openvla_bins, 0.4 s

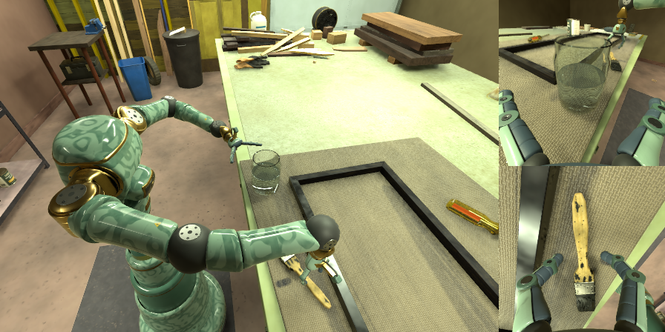R 154 265 588, 6 78 62, -83 38 -40, 40, tips 0 -26 97, 0 25 97. L -2 -41 866, 68 59 -43, -73 47 -50, 83, tips 0 70 82, 0 -69 83. Camera 1663, -2 -74 -67

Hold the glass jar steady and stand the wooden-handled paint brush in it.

128 130 130 128 128 128 121 128 128 128 128 128 128 131 131 126 128 128 128 255 128 128 128 128 128 128
